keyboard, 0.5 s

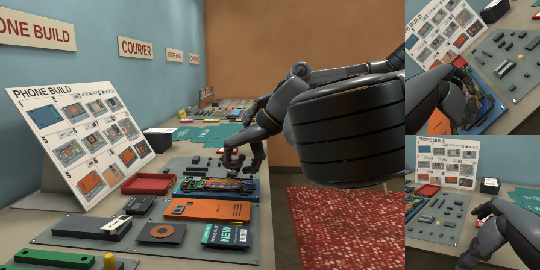R 197 173 941, -18 85 -50, -94 0 33, 96, tips 17 -13 122, 29 106 123, 6 107 125, -18 107 121. L 84 242 663, -6 100 3, 94 6 -35, 0, tips 17 -35 107, 25 -57 109, 6 -44 75, -13 -40 66. Base. Camera 1083, -1 21 98, 100 3 0

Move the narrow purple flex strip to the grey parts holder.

L> d1 f8 s24 q16
